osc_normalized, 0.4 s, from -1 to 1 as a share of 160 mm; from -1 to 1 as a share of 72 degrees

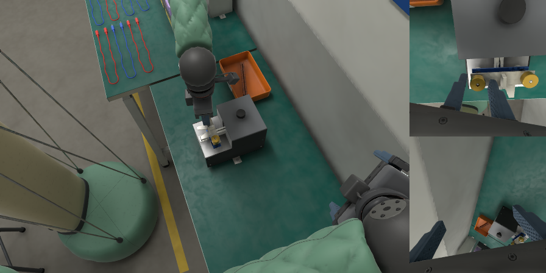R 898 -268 330, 22 56 -80, -61 -56 -56, 110. L 627 28 131, 0 0 -100, 0 -100 0, 35. Base. Camera 666 -416 836, -6 47 -88, 99 -6 -10

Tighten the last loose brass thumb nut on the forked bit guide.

[0.000, 0.000, 0.000, 0.000, 0.000, 0.000, -1.00, -0.001, 0.002, 0.001, -0.001, -0.003, 0.676, 0.37, 0.000, 0.000, 0.000]
